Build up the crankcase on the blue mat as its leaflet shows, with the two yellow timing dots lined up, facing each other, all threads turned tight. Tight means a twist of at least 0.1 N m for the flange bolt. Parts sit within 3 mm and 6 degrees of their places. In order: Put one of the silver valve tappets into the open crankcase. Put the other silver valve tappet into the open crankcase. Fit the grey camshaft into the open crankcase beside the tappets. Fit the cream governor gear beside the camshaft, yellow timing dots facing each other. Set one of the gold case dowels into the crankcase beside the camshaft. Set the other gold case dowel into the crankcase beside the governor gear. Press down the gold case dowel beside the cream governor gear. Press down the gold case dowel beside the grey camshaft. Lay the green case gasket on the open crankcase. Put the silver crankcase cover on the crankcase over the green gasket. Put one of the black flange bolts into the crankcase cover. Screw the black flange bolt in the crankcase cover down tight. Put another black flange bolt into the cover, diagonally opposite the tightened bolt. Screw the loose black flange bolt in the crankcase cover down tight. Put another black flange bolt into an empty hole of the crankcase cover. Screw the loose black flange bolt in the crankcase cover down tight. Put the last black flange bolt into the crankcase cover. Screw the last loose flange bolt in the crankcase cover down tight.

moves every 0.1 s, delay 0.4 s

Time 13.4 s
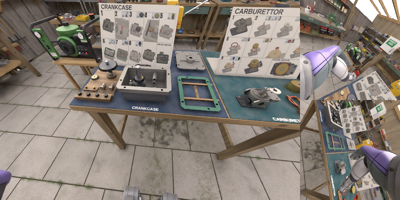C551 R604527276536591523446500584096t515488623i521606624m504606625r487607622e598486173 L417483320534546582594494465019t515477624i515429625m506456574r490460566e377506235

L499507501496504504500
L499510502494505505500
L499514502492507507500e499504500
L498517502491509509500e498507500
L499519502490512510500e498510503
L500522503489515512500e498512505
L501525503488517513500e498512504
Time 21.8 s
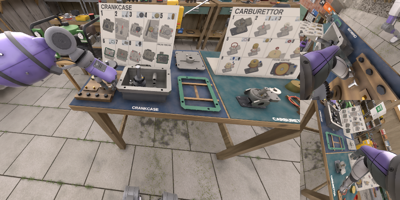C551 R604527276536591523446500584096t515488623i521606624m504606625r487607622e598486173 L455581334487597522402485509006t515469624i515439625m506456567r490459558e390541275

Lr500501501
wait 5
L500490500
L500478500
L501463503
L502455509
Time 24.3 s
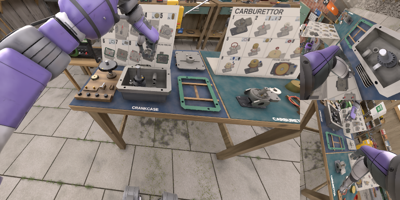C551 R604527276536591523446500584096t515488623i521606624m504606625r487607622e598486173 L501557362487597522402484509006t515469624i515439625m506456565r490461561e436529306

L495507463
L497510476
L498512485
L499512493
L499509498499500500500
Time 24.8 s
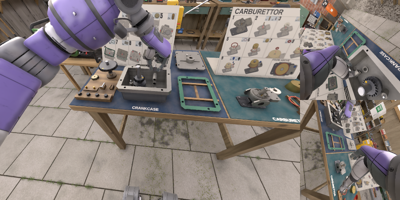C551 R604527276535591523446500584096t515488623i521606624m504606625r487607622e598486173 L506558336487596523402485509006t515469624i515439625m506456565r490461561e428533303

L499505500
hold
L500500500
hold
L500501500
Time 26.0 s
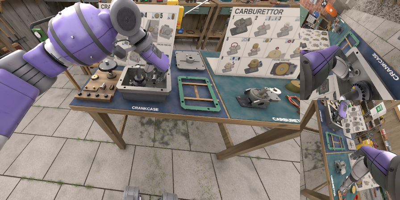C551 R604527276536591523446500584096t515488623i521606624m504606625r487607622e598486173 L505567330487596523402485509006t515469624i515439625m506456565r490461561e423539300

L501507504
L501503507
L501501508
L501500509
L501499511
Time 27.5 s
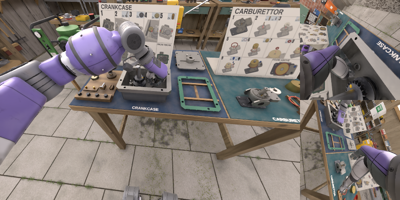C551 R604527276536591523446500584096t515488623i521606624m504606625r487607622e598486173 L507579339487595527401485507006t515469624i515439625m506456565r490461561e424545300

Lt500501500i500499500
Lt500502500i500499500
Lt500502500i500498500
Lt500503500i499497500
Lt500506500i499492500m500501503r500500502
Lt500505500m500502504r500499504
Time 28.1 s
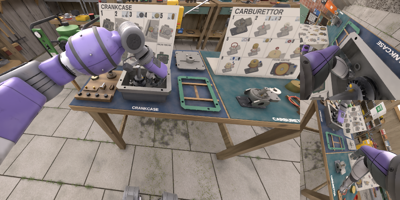C551 R604527276536591523446500584096t515488623i521606624m504606625r487607622e598486173 L507579339487595527401485507008t515470625i515438626m506456565r490461561e424545300

Lm500503505r500499504
Lm500500506r500499503
Lm500499504
Lm500498503r500500501
Lm500499502
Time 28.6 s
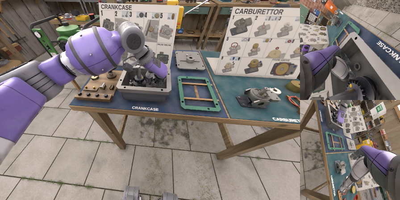C551 R604527276536591523446500584096t515488623i521606624m504606625r487607622e598486173 L507579339487595527401485506017t515476625i515431626m506457567r490461562e424545300

Lm500499503
hold
Lm499499503
hold
L500499497
L499495491m500500502
L499484490m500500501
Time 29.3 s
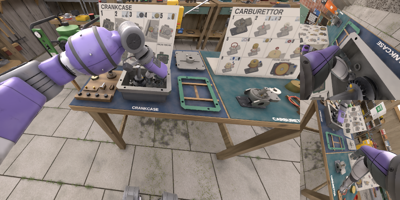C551 R604527276536591523446500584096t515488623i521606624m504606625r487607622e598486173 L507579339488595527401485507019t515477625i515429626m507457574r490460566e424545300

L500470494m500500499
L500457498
L501445500e509469508
L500437501e511463508
L498433500e511462506
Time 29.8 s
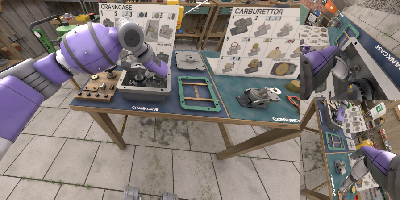C551 R604527276536591523446500584096t515488623i521606624m504606625r487607622e598486173 L506574336488595527401485506019t515477625i515429626m506456576r490460566e423543300

L485441500499501501500e502468501
L463459499e483481493
L445477500498500500500e465492485
L434490500498500500500
L433499499498501501500
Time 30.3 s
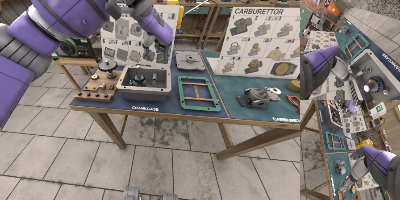C551 R604527276536591523446500584096t515488623i521606624m504606625r487607622e598486173 L505543336488595527401485507019t515477625i515429626m506456574r490460566e427528303

L432500499498501501500
L432501499498500501500
L431503499498500501500
L442516499498501501500
L458537500e474513473
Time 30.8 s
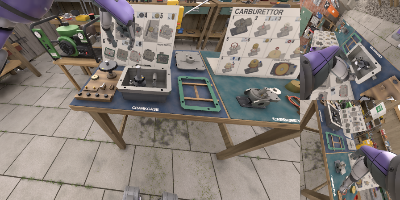C551 R604527276535591523446500584096t515488623i521606624m504606625r487607622e598486173 L475535335487596525402485509019t515477625i515429626m506456574r490460566e410524295

L478553500499500501500e479516475
L491558500
L498554499
L500545499
L500534500
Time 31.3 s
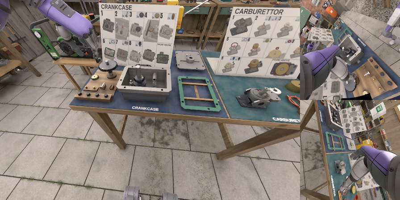C551 R604527276535591523446500584096t515488623i521606624m504606625r487607622e598486173 L446544335487597522402484510019t515477625i515429626m506456574r490460566e393528280

L500524500
L500518500
L500512500
L500507500
L500503500
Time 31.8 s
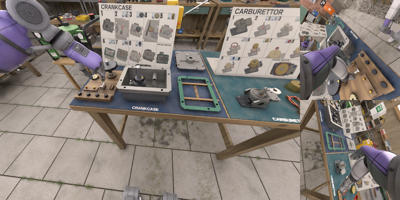C551 R604527276536591523446500584096t515488623i521606624m504606625r487607622e598486173 L445569335486597522402484510019t515477625i515429626m506456574r490460566e388537273

hold
hold
L500507500500502499500t500501500
L499514501500503499500
L499516501500503499500
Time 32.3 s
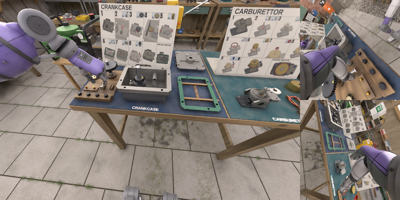C551 R604527276536591523446500584096t515488623i521606624m504606625r487607622e598486173 L445573335486597522402484510019t515477625i515429626m506456574r490460566e387538272

L500514500
L500510500
L500507500
L500504500
hold
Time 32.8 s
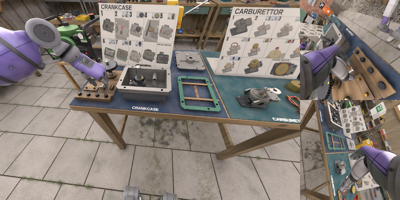C551 R604527276536591523446500584096t515488623i521606624m504606625r487607622e598486173 L445579335488597522402485513020t515478625i515429626m506456574r490460566e387540271

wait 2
Lt500494500i500507500
L499499500
Li500507500
Lt500495500i501508500
L500500501t500495500i501507500
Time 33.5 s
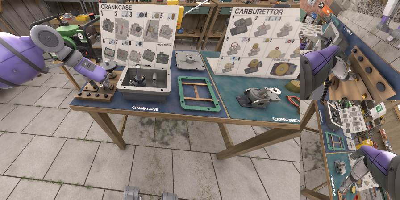C551 R604527276536591523446500584096t515488623i521606624m504606625r487607622e598486173 L444581335488597522402485513020t515478625i515429626m506456574r490460566e387541271

Li500503499
hold
Lt500496499i501509498
Lt501492498i502514497m500500497r500499498
Lt501489496i503517495r500500497
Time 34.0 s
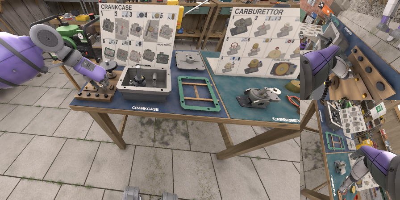C551 R604527276536591523446500584096t515488623i521606624m504606625r487607622e598486173 L444581335489597522402485513008t515470625i515438627m506456574r490460566e387541271

Lm500500497
Lm500500497r500500497
Lt501489497m500500497r500500497
Lm500500497
Lm500500497r500500497
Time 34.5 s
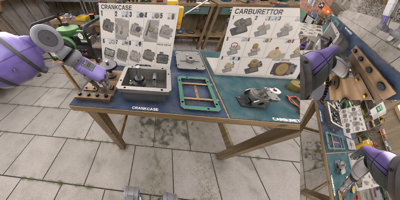C551 R604527276536591523446500584096t515488623i521606624m504606625r487607622e598486173 L444581335488597522402485513006t515469625i515439627m506456572r490459564e387541271

hold
Lm500500497r500499497
Li501511497r500501501
hold
hold
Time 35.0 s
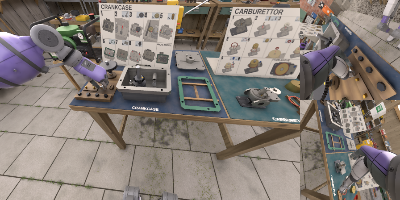C551 R604527276536591523446500584096t515488623i521606624m504606625r487607622e598486173 L444581335489597522402485513006t515469624i516440626m506456569r490460560e387541271

Li502512496r500501502
Li502513496
hold
hold
hold
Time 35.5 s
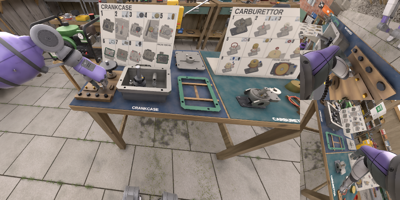C551 R604527276536591523446500584096t515488623i521606624m504606625r487607622e598486173 L444581335488597522402485513006t515468624i515438627m506456565r490461560e387541271

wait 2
L500490500
L500479500e500491503
L501465501
L502457504
L508452516
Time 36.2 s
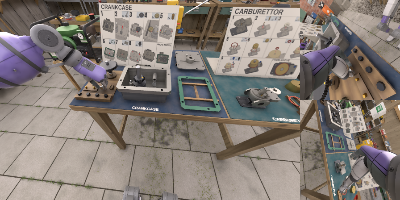C551 R604527276536591523446500584096t515488623i521606624m504606625r487607622e598486173 L444581335488597522402485513006t515468624i515439626m506456565r490461561e387541271

L515454529
L522467543500499501500
L528484550e545487543
L535494551500499500500
L542499546
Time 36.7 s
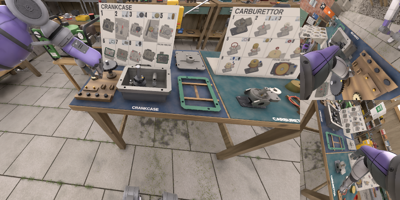C551 R604527276536591523446500584096t515488623i521606624m504606625r487607622e598486173 L446563338489597523402485513006t515468624i515439626m506456565r490461561e391536277

L552501532
L559501516501499501500
L563502504
L564501497501499500500e533496510
L563501490
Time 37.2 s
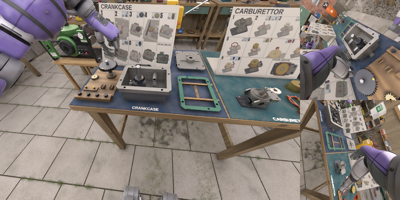C551 R604527276536591523446500584096t515488623i521606624m504606625r487607622e598486172 L462553362489597521402486513006t515468624i515439626m506456565r490461561e415530298

L559501482501499500500
L543504466
L525505451501499499500
L508507445500499499500
L499508447e470511491
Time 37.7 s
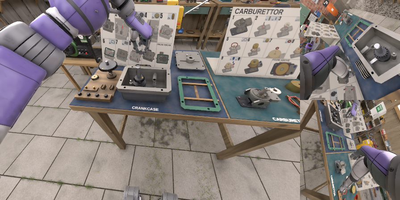C551 R604527276536591523446500584096t515488623i521606624m504606625r487607622e598486173 L494553364487597521402485511006t515468624i515439626m506456565r490461561e436527305

L495509458
L495510468
L496511479499499500500
L498512487
L499511494
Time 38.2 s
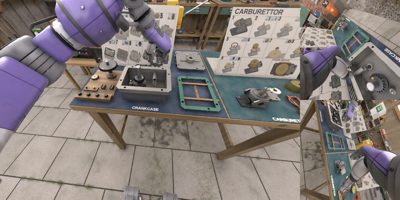C551 R604527276536591523446500584096t515488623i521606624m504606625r487607622e598486173 L507556341487597522402484509006t515468624i515439626m506456565r490461561e430533304

L500509499
L499505500
hold
L500500500
hold
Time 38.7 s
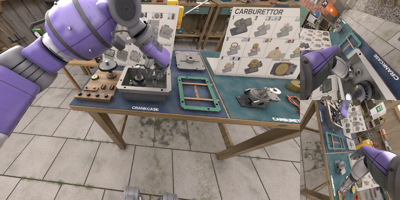C551 R604527276535591523446500584096t515488623i521606624m504606625r487607622e598486173 L506562330487597522402485508006t515468624i515439626m506456565r490461561e424537301

L500502500
L500510500501501500500
L500518499502501500500
L500520498502501500500
L500518498502501499500
L501514501
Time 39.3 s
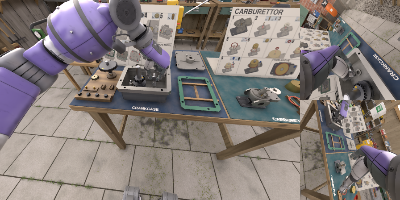C551 R604527276536591523446500584096t515488623i521606624m504606625r487607622e598486173 L506564330487597522402485508006t515468624i515439626m506456565r490461561e424538301

L501508504501500500500
L501503506
L501501507
L501500509
L501500511
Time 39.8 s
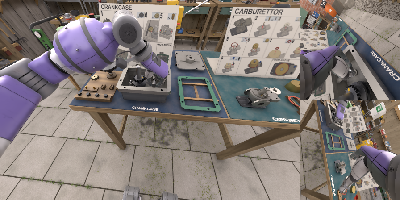C551 R604527276536591523446500584096t515488623i521606624m504606625r487607622e598486173 L506573330488596525402485510006t515468624i515439626m506456565r490461561e422543299

L501500513
L501500513
L501499511
L501499508
L501500504
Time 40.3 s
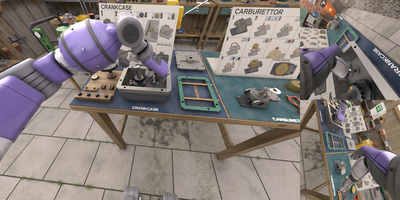C551 R604527276536591523446500584096t515488623i521606624m504606625r487607622e598486173 L506574334488596525402485510006t515468624i515439626m506456565r490461561e424543300

hold
hold
Lt501492498i502509497r500501501
Lt500497499i500503499r500501500
Lt500501500i500499500r500499500
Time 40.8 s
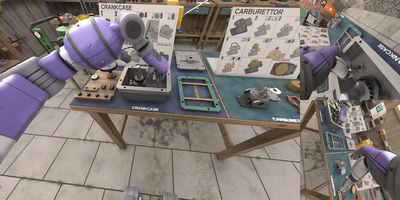C551 R604527276536591523446500584096t515488623i521606624m504606625r487607622e598486173 L507573339488596525402485510006t515468624i515439626m506456565r490461561e426543301

Lt500501500i499499500r500499499
Lt500502500i500498500
Lt500502500i500498500
Lt500506500i499493499m500500501r500500501
Lt500508500i499491499m500502504r500500503
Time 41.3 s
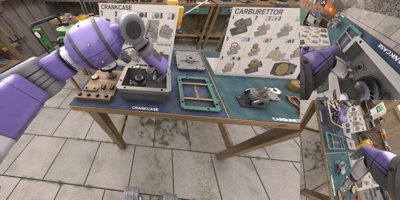C551 R604527276536591523446500584096t515488623i521606624m504606625r487607622e598486173 L507573339488596525402485510008t515470624i515438626m506456565r490461561e426543301

Lt500505500i500493499r500499504
Lt500501500i500497500m500502504
Lt500499500m500500502r500499502
Li500501500m500500502
Lm500500502r500500501
Lm500500502
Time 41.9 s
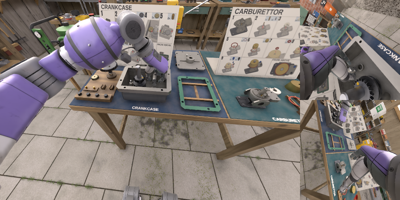C551 R604527276536591523446500584096t515488623i521606624m504606625r487607622e598486173 L507573339488596525402485509019t515478624i515429625m506458569r490461564e426543301

hold
L500499499m500499502
L499496494
L499490489
L499479491m500499501e496487501
L500466496m500499501
L500452499
L500443500
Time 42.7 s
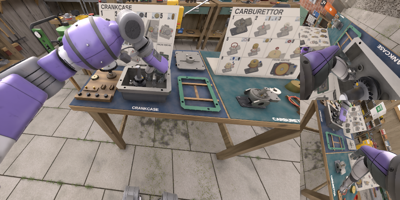C551 R604527276536591523446500584096t515488623i521606624m504606625r487607622e598486173 L506572338488596525402485509018t515477624i515429625m506457573r490460566e426543301

L495438502501498500500
L487442506501496499500
L469460513503491498500e484479494
L451479521505486497500e467491487
L441494525507483497500e458502481
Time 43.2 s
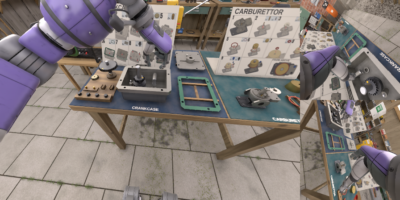C551 R604527276536591523446500584096t515488623i521606624m504606625r487607622e598486173 L506549336488596525402485509019t515477624i515429625m506457574r490460566e427532303

L439499527507482497500e458505478
L440500527507482497500
L441502526506482497500
L439503526507482497500
L442507525507483497500
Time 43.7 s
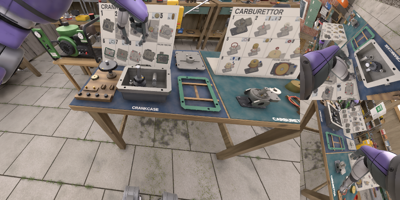C551 R604527276536591523446500584096t515488623i521606624m504606625r487607622e598486173 L484535346486594530402490486019t515477624i515429625m506457574r490460566e417524299

L457522519505487498500
L473537512503492499500
L488541505502496500500
L497535501e491510489
L500527500
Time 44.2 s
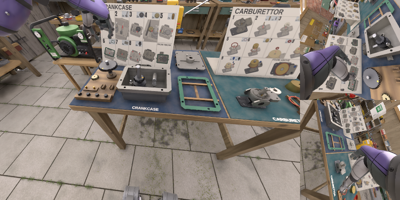C551 R604527276536591523446500584096t515488623i521606624m504606625r487607622e598486173 L453537359481591536411499455019t515477624i515429625m506457574r490460566e400528287

L500520500
L500514500
L501510500
L501505500
hold
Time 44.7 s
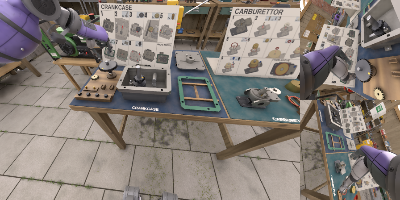C551 R604527276536591523446500584096t515488623i521606624m504606625r487607622e598486173 L448555361479591537413500451019t515477624i515429625m506457574r490460566e393535280

hold
hold
L501506501t500501500i500499500
L501512501
L501515501
L500512501
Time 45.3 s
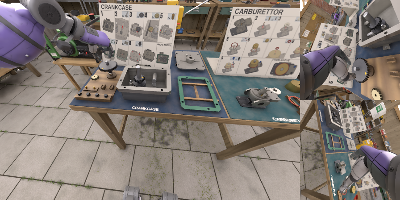C551 R604527276536591523446500584096t515488623i521606624m504606625r487607622e598486173 L449558361479591537413500451019t515477624i515429625m506457574r490460566e393536279

L500509500
L500506500
hold
hold
hold
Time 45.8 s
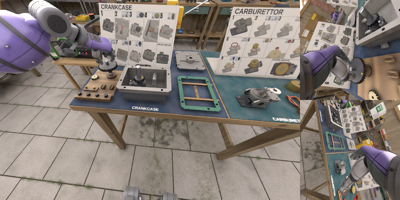C551 R604527276536591523446500584096t515488623i521606624m504606625r487607622e598486173 L449564362479591537413500451020t515478624i515428625m506457574r490460566e393538279

Lt500495500i500505500
hold
Lt500495500i500505500
Lt500496500i500506500
Lt500496500i500505500
Lt500496500i500506500
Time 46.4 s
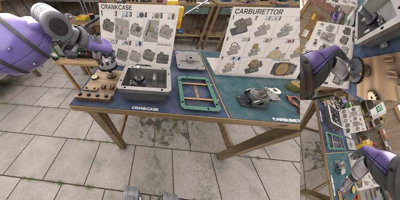C551 R604527276536591523446500584096t515488623i521606624m504606625r487607622e598486173 L449565362479591537413500451017t515476624i515430626m506457574r490460566e392539278

Lt500496500i501506500
Lt500496500i501506500
Lt500496500i501506500
Lt500496500i500501499
Lt500494498i501508497
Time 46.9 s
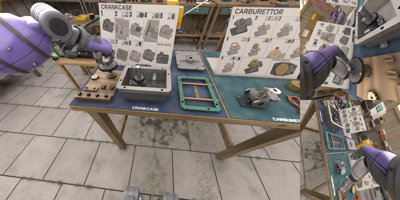C551 R604527276536591523446500584096t515488623i521606624m504606625r487607622e598486173 L449565362479591537413500451007t515469624i515438626m506457574r490460566e393539278

Lt501482493i503520491m500500497r500499498
Lt503471487i506531485r500500497
Lt504469485i507533483m500500497
Lm500500497r500500497
Lm500500497r500500497
Lm500500497
Lm500500497r500500497
hold
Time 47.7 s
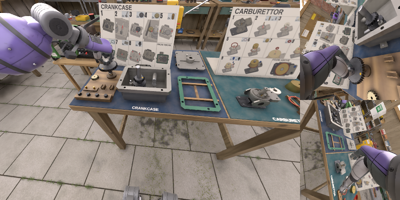C551 R604527276536591523446500584096t515488623i521606624m504606625r487607622e598486172 L449565362479591537413500451000t515465624i516443625m506456572r490460564e393539278

Lm500500497r500499497
hold
Lm500500498r500503503
Lr500502504
Lr500502504
Lr500502503
Lr500503502
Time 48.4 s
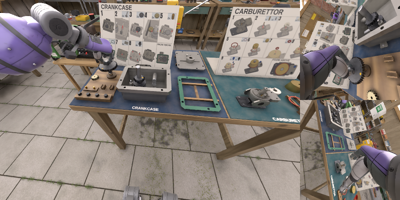C551 R604527276536591523446500584096t515488623i521606624m504606625r487607622e598486173 L449565362480591537413500451000t515465624i516443625m506456566r490459557e392539278

Lr500503502
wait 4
L500489500
L501477499
L505460499500502500500
L513450496500506500500
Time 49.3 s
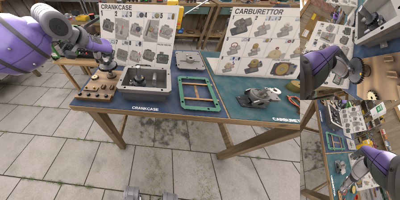C551 R604527276536591523446500584096t515488623i521606624m504606625r487607622e598486173 L449565362480591537413500451000t515465624i516443625m507456565r490465564e392539278

L530449492500513500500e516483519
L546458489500519500500e521484522
L556471486500524500500
L560480484500526500500
L561485480500530500500
